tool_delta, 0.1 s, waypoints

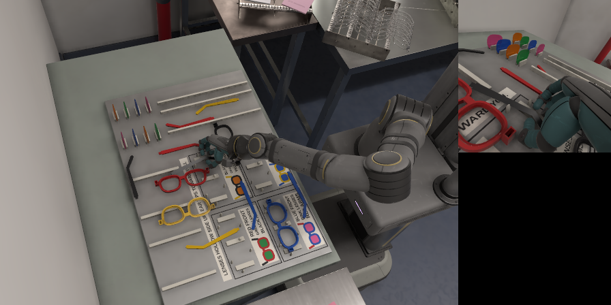R 22 1069 631, -42 88 -20, -50 -4 87, 9, tips 14 24 90, 15 55 92, 6 36 63. Base. Camera 1088, 7 85 52, 100 -9 0

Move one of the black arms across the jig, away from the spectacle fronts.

R500500501499499500493t500505500i500495500m500500499 B500500500
